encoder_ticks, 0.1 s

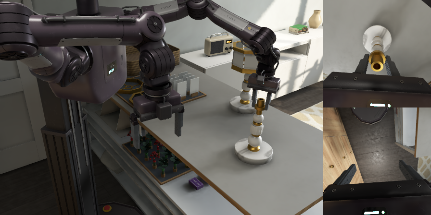R joints 159 55 -142 125 -79 33 -169, 383 -279 1120, 0 0 -100, 69 72 0, 110. L joints 109 21 -136 59 -63 35 -155, 631 257 980, 0 0 -100, -97 26 0, 41. Torso joints 766. Base. Camera 614 -947 1594, -27 83 -48, 95 31 -1
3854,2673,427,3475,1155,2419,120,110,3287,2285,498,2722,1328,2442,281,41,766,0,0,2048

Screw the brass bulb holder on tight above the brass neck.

3854,2674,427,3475,1155,2419,120,110,3287,2285,498,2721,1326,2442,284,51,766,0,0,2048
